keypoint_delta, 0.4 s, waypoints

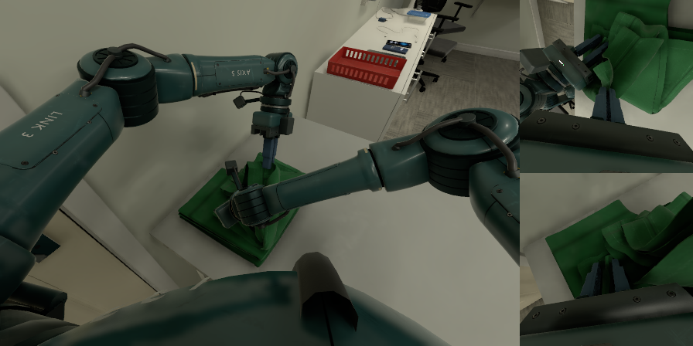R -71 507 341, -30 79 53, 79 -10 60, 21. L 21 396 389, -10 88 -46, 50 44 74, 3. Base. Head 12 48. Camera 1357, 0 74 67, 100 0 0

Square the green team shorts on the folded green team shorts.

R496501496510498509487501493 L500500500498498497502502503 B500500500 E500500
